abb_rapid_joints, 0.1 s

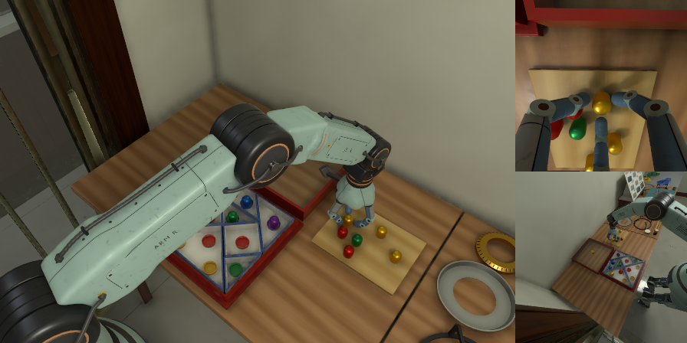R joints 13 59 61 2 52 15, 613 -143 37, 0 0 -100, 88 -48 0, 34, tips 0 -25 147, 21 12 147, -23 13 146. Torso joints 276. Base. Camera -8 -378 920, 50 44 -75, 65 -76 -1
MoveAbsJ [12.5,59.5,60.8,2.1,52.2,15.0], vmax, fine, tool0;
g_MoveTo 34.1;
Set_thumb [0.0,-24.7,146.5];
Set_index [21.2,12.1,146.8];
Set_middle [-22.5,13.2,146.5];
Set_torso [275.6];
Set_base [0.0,0.0,0.0];

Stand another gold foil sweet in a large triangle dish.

MoveAbsJ [12.5,60.0,60.7,2.1,51.8,15.0], vmax, fine, tool0;
g_MoveTo 24.5;
Set_thumb [0.0,-19.6,146.5];
Set_index [16.1,9.1,146.8];
Set_middle [-18.4,10.2,146.5];
Set_base [0.1,0.1,0.0];
